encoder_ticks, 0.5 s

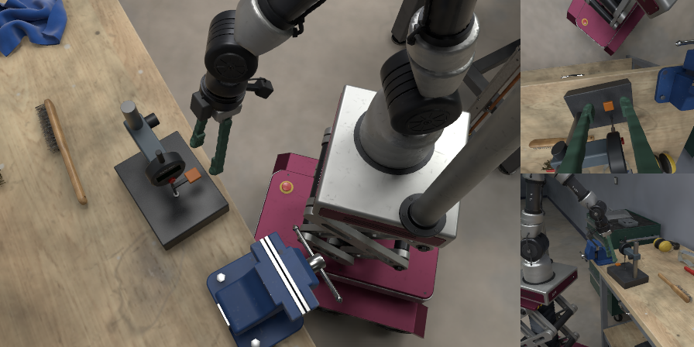R joints -20 4 4 134 14 28 -38, 377 184 134, 17 21 -96, -77 64 1, 50. Torso joints 177. Camera 191 518 907, 10 -38 -92, -96 -27 1
1819,2088,2089,3573,2212,2371,1610,50,177

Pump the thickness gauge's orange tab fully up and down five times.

1801,2167,2099,3564,2223,2293,1616,41,177
